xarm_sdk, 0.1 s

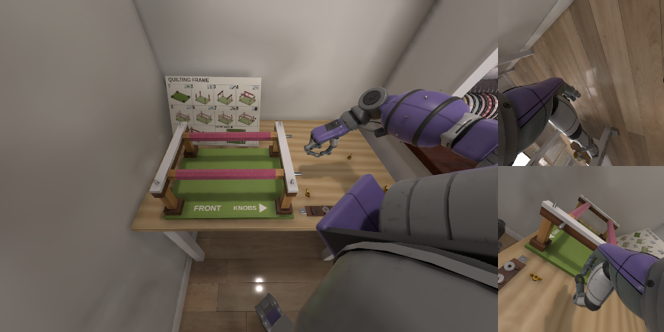R 304 -504 891, 2 4 -100, 65 76 5, 9, tips 17 30 107, 18 62 108, 6 45 65, -10 42 57. L -195 246 483, -65 -65 -40, 31 -70 64, 96, tips 15 12 123, 21 -106 124, 4 -106 125, -13 -107 122. Base. Head -40 50. Camera 140 -50 1324, 49 -42 -76, -64 -76 0
right.set_servo_cartesian([304.2, -503.9, 891.3, 177.4, -0.4, 139.7])
right.set_gripper_position(79)
right.move_thumb(17.4, 29.6, 107.1)
right.move_index(18.0, 62.4, 108.4)
right.move_middle(6.1, 44.6, 64.8)
right.move_ring(-9.9, 42.3, 56.8)
left.set_servo_cartesian([-195.3, 246.4, 483.2, 121.6, 41.0, -22.7])
left.set_gripper_position(850)
left.move_thumb(15.1, 12.1, 123.1)
left.move_index(21.1, -105.7, 124.2)
left.move_middle(4.0, -106.2, 125.3)
left.move_ring(-12.5, -106.9, 121.5)
base.move(0.0, 0.0, 0.0)
head.move(-40.1, 49.7)

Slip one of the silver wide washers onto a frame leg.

right.set_servo_cartesian([353.0, -506.0, 917.8, 177.1, -0.2, 131.8])
right.set_gripper_position(0)
right.move_thumb(17.4, 32.8, 105.4)
right.move_index(18.9, 57.3, 106.2)
right.move_middle(6.1, 44.2, 65.1)
right.move_ring(-9.8, 42.3, 56.7)
left.set_servo_cartesian([-195.5, 246.5, 483.2, 121.6, 41.0, -22.8])
base.move(0.1, -0.1, 0.0)
